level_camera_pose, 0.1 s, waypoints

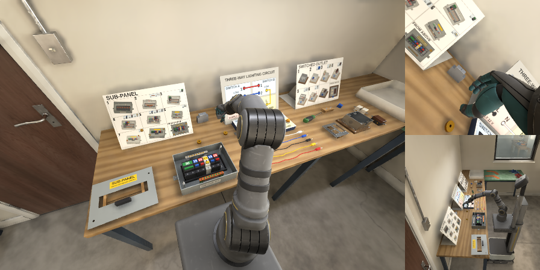R 97 542 626, -4 99 10, -33 -10 94, 36, tips 13 18 104, 17 65 105, 3 67 105. Base. Camera 682, 0 74 68, 100 0 0
R524635406496599510467490594036t500500500i500500500m500500500 B500500500

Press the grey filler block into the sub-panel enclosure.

R507635429494598518467481593046t500491500i500503500m500502500 B500499500
